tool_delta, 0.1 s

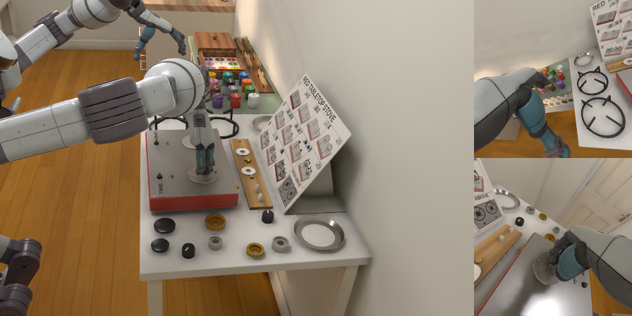R -42 751 1127, 1 100 1, 17 1 -99, 2, tips 19 48 153, 34 72 154, 9 68 152. L -230 599 1597, 1 100 0, -86 1 -50, 119, tips 22 29 142, 30 -145 144, 6 -145 145. Base. Camera 843, 4 53 84, 100 -8 0

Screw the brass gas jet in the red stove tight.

R502503501499500561498t504505499i499499500m500503502 L502500500t500501500i500500499m500500500 B500500500
